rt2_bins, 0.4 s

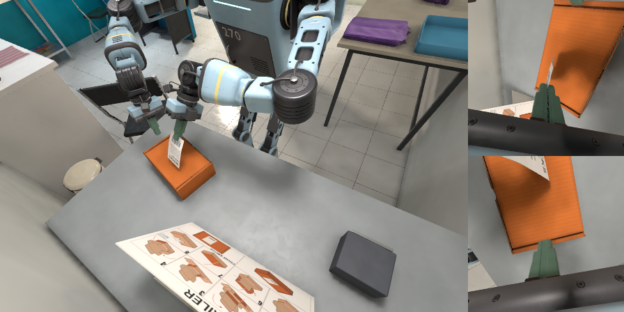R 545 -61 138, 12 21 -97, 99 -7 11, 0. L 528 82 193, 61 -2 -79, -79 4 -61, 0. Base. Camera 699 587 700, -37 -47 -80, -69 72 -11

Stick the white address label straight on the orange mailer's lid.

0 151 109 129 151 145 131 255 137 92 127 128 126 126 255 128 128 128
